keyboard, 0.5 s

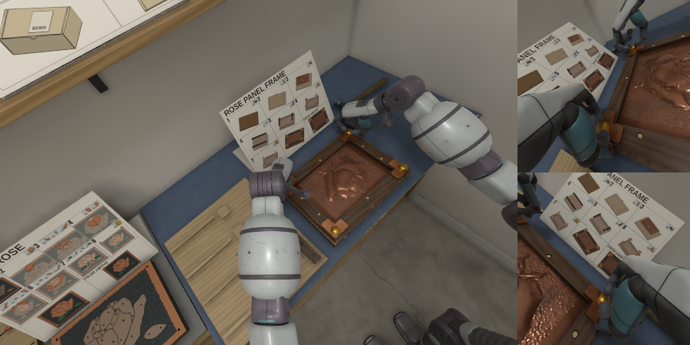R 228 758 624, -4 100 2, -80 -4 59, 8, tips 24 38 133, 26 78 135, 9 54 85. L -31 760 416, -1 100 4, -15 4 -99, 9, tips 25 -37 133, 26 -78 134, 9 -54 85. Base. Camera 1607, -14 84 53, 99 16 0

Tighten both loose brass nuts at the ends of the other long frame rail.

R> d3 s2 e45 x8 middle 0 1 -4 L> d2 w2 e45 x9 middle 0 -1 -4
